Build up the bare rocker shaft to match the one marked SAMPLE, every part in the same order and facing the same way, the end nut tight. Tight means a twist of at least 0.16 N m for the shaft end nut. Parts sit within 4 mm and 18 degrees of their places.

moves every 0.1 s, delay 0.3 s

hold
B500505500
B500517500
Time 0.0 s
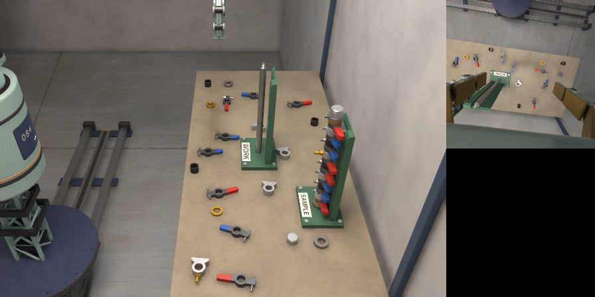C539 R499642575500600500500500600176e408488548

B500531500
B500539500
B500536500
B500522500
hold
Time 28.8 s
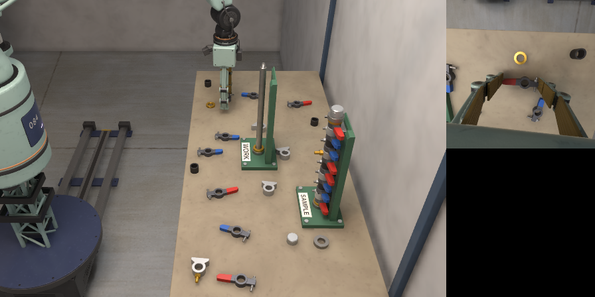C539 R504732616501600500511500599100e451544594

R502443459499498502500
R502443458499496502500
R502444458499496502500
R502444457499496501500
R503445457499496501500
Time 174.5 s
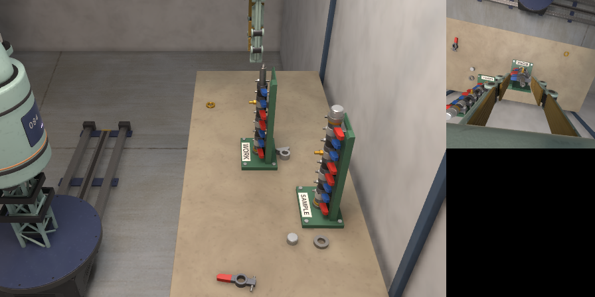C539 R527640534501600500493500600062e423496536

R560537510500492498500
R553548509500493497500
R541559506
R528566504
R515570501
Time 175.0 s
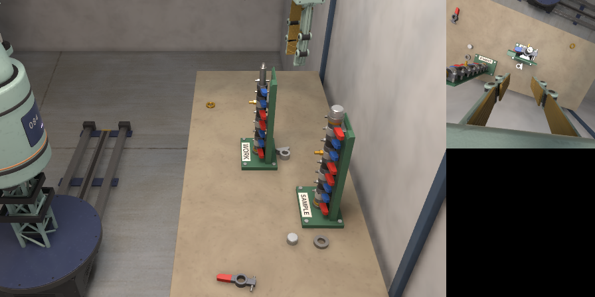C539 R558648539497600500479499598062e446520538

R507571499
R500570498
R495566497499500498500
R493562497498500504500
R493559497498500509500
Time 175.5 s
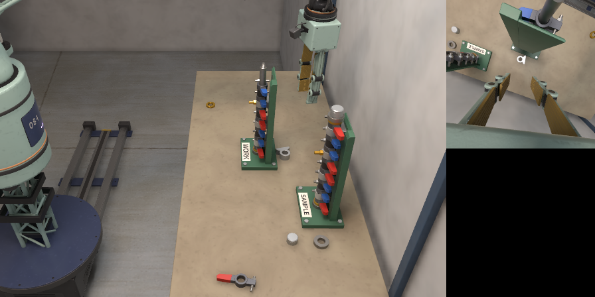C539 R568683540498600500477499597062e463545539

R494552498497500512500
R493543498496500513500
R494536498496500512500
R494534498497501511500
R494527498498501507500
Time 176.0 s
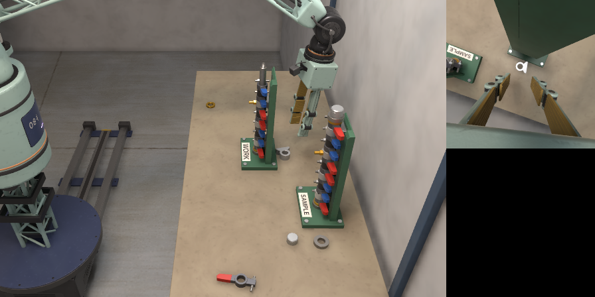C539 R564712539484599497477500597062e473568540

R496520499499500503500
R497512500
R499507500
R499504500
R499501500
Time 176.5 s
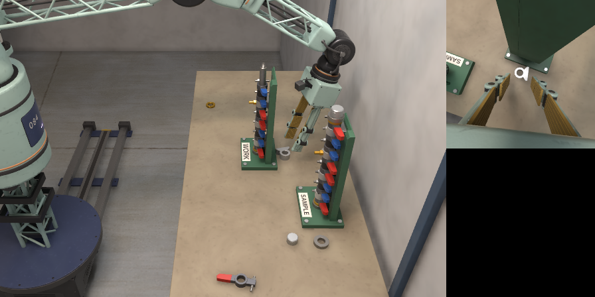C539 R562726538471595493478500597062e480594541

hold
hold
R500501500
R499505500
R498509499
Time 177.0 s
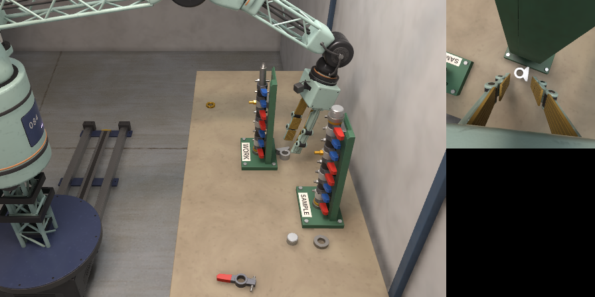C539 R561727538471596493477500597062e480594541

R496514499500501500500
R495516499
R496515499
R497510499
R498506500
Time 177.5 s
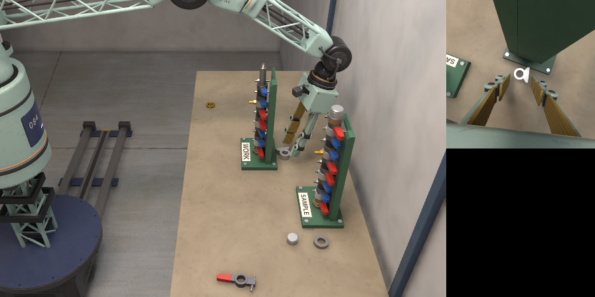C539 R560732538471596493478500598062e480596541

R499503500
hold
hold
R500500500500500500476
R500500500
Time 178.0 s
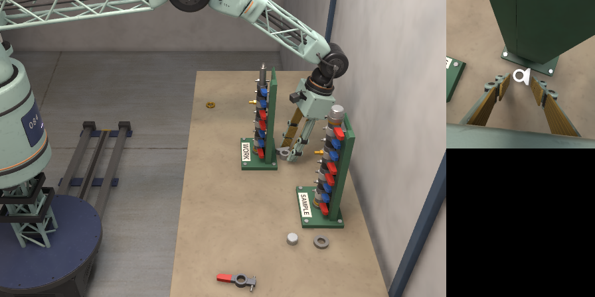C539 R559736537471596493478500598062e480597541

hold
hold
hold
hold
hold
R500500500500500500490
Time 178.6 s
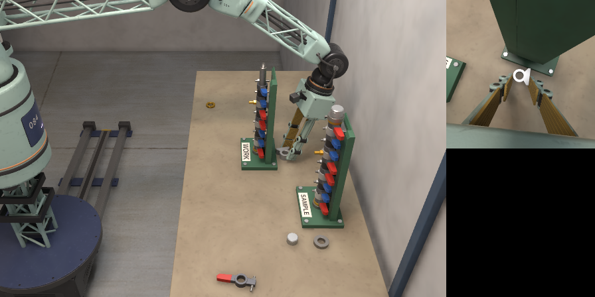C539 R559736537471596493478500598045e480597541

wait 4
R500494500
R500488500500501500500
R502485499500505500500
R505488497500511500500
R507493496501520501500
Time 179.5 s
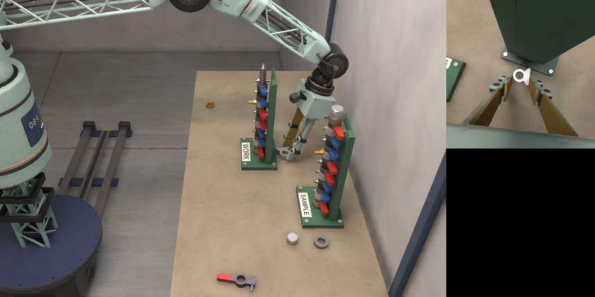C539 R559736537471596493478500598045e480597541

R508495495501528501500
R509499494501534500500
R510499494501537500500
R511501494501537499500
R511503495501536499500
